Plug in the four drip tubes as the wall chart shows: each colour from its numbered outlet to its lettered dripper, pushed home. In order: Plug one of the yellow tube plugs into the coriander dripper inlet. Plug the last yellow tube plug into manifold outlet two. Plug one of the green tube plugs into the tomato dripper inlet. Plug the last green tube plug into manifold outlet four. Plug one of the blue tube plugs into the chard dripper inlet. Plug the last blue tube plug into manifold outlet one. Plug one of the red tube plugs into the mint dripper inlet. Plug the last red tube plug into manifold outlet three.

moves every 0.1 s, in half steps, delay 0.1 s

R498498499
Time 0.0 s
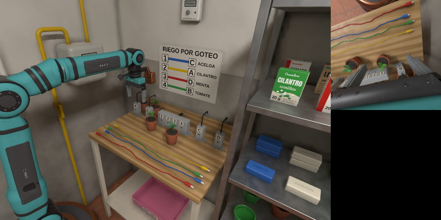C528 R458608490500600500423500564110

R491506500500498500500
R482520505501494498500
R467538508504480495500
R455552514510460494492
R450560516514442494500
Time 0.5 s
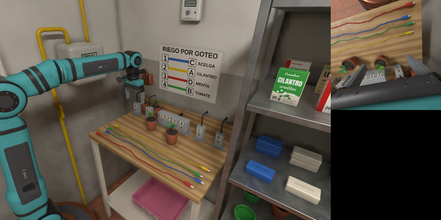C528 R454614491502600502417500556102

R450560516519430493484
R453560515520424494500
R452558517522422495484
R452558517521422497500
R452558517522422500484
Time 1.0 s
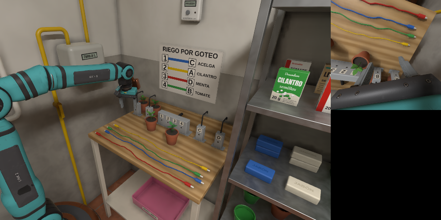C528 R443627495500598517400500503070

R453558515522422504500
R451558514522422506485
R453558515520422510500
R451558514519422511492
R453556515516428512500
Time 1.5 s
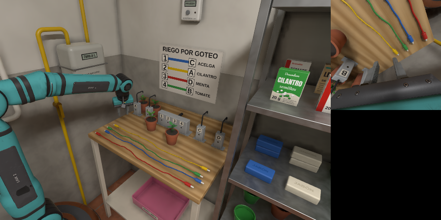C528 R433640499482595527416500446030

R454552513514436511500
R458548513511450510500
R462544510507464508500
R468536507504478506500
R478524505
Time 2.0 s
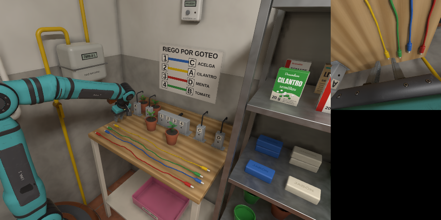C528 R425651501467591525440501420030

R488514503
hold
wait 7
R499496497
hold
hold
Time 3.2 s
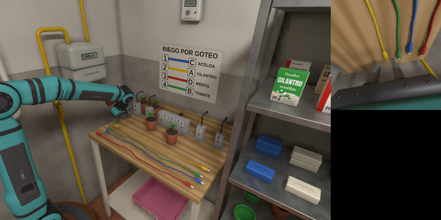C528 R423653502465590525442500419030

hold
R495514502500500500496
R492530503
R488544506
R491542505
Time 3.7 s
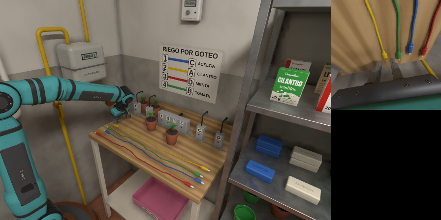C528 R422655502465591525442500419026

R492532503
R495522502
R496510500
R498504499500500500474
hold
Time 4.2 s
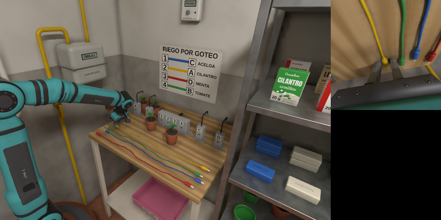C528 R421663503465590525442500419026

hold
hold
R500496500
R503482504498506499500
R508464511497514501500
R515448519496532505500
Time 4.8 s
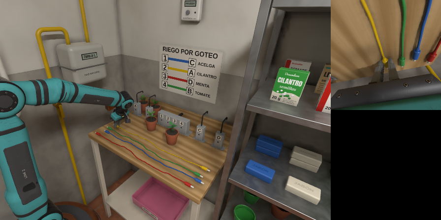C528 R421662503466591525441500419014

R519440525493550510500
R523442531493568514500
R525444536494576517500
R529454541497580516500
R531462546497580516500
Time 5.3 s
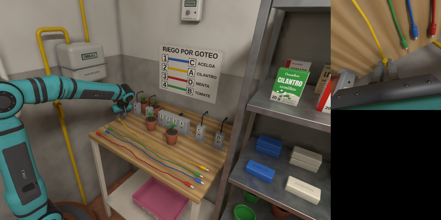C528 R426650510470589534413489452014

R534474550498580517500
R536484553498580517500
R537498556498580517500
R536508555498580517500
R530516552501574516500
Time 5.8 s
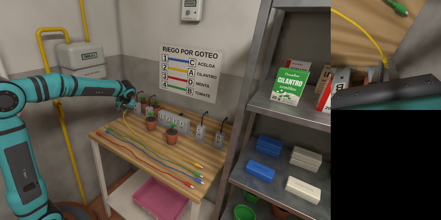C528 R433646522483587546404476511013

R524520547502566514500
R519520543504554511500
R516522541504544506500
R515520538503532504500
R513520533502520501500
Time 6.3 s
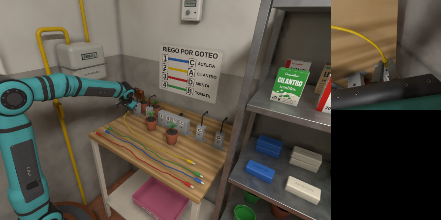C528 R439651532497585552420466550014

R508514524
R506508516500504500500
R503502508
R501500503
hold
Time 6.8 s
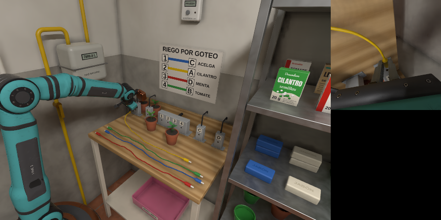C528 R440654537500585552424466555014

hold
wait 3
R503498499
R506496501
R510496503
R512496503
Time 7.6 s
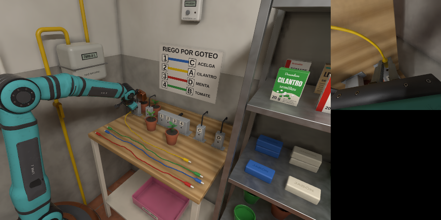C528 R441654537500585552424466555014

R510498507
R507498508
R506498510
R506498510
R508498511
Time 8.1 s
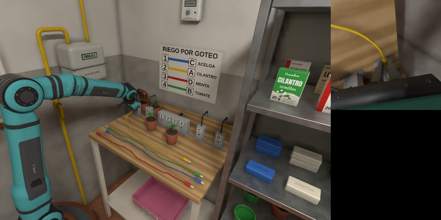C528 R443654539499586552424466555013

R510498511
R510498511
R509498513
R511498514
R509498513
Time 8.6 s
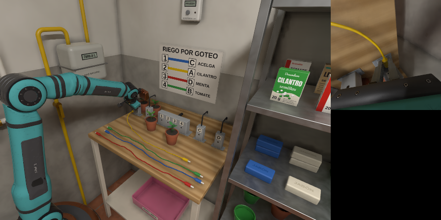C528 R444654541499586551424466555013

R509498513
R498498499501500498500
R499498497503500499500
R497498496
hold
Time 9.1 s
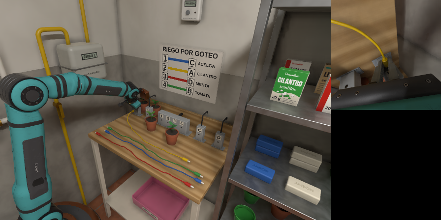C528 R445654541499586551424466555014

hold
hold
R497498496501502498500
R496498494
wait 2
R498498495499500502514
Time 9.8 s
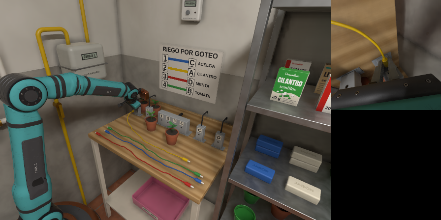C528 R445654541500585553424466555013

R499498497
R499496497
R497492496
R493478488
R489458477
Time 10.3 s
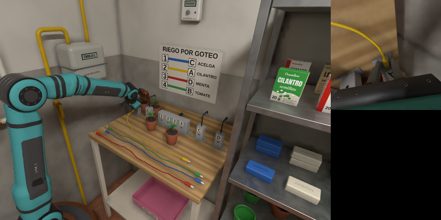C528 R444653541499585552424466555027

R485426457500504500500
R488404434497508501500
R502398403495518502500
R521414379490528502500
R544444363487540505500
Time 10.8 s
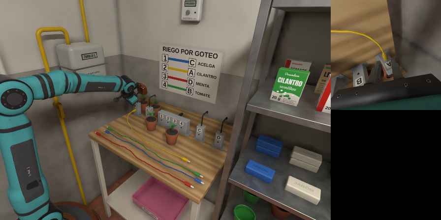C528 R442639530501586551427466559027

R560472358482546505500
R573496358479550507500
R579508360479552507500
R582514362478554509500
R584516363478554509500
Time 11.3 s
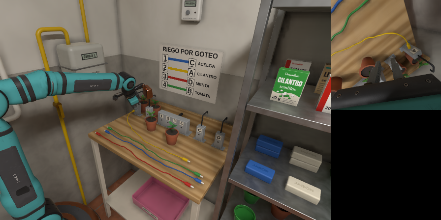C528 R455632501512592538452471583027

R586518364479554512500
R587518366480554513506
R590518370482554514500
R592520374483554512497
R597522378485554513500
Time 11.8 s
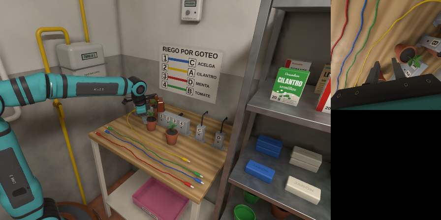C528 R476636469515597518496482598032

R600524382485554513500
R603528388486554515500
R607534394488554516500
R612538401490552515500
R616542407493548514500
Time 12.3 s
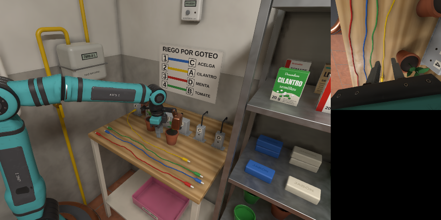C528 R498642445508600504537493593030

R613544419494538513500
R605544431496528509500
R585540448497516505500
R565532462
R544522477
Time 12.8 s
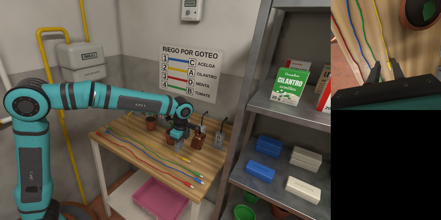C528 R519651430500600501557499582030

R527514486498502499500
R514506494
hold
R501498498
hold
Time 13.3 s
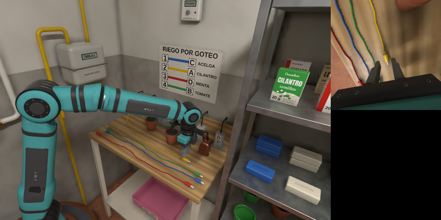C528 R526654427500600500559500581030

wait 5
R495496502
hold
hold
hold
hold
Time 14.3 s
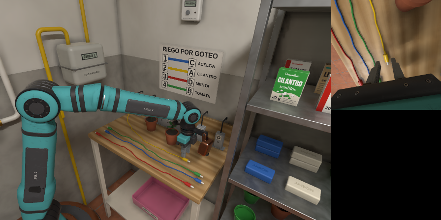C528 R525654427500600500559500581030

R496514503500500500496
R496532505
R496546505500502500500
R495544502
R496532500
R496520500
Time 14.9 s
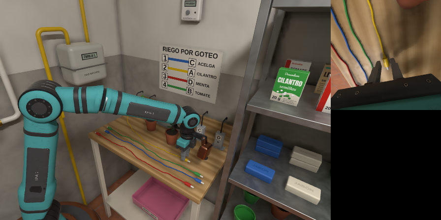C528 R525661428500600500559500580026

hold
R497502501500500500474
hold
hold
hold
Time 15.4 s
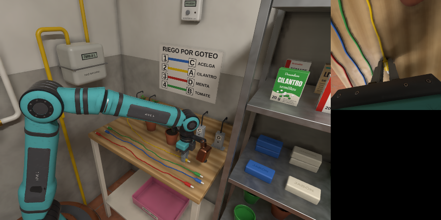C528 R525664428500600500559500580014

R497494501
R489480504
R477460511501498498500
R460426523503488499500
R443400535505476498500
R434388548507458499500
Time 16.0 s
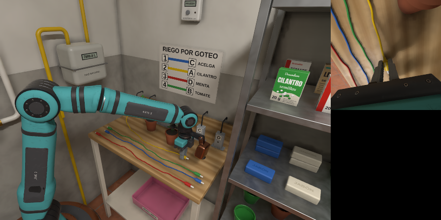C528 R521656430500600501557499582014

R429388555510444498500
R429394564513434502500
R430402571513432504500
R430414580515430505500
R431430591515430505500
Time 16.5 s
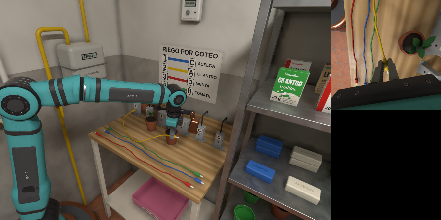C528 R506634444498600508516492598014

R438450605513428504500
R451470619514430502500
R473492629514430502500
R492510632514430502500
R507534628514430502500
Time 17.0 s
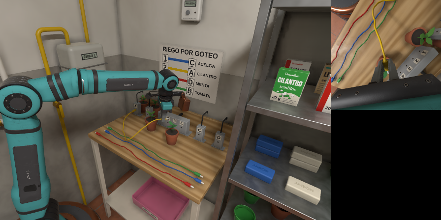C528 R496625465491599514469484594014

R513554620514432502500
R514576600514438502500
R509590578512448503500
R504592555507462503500
R500586538504476502500
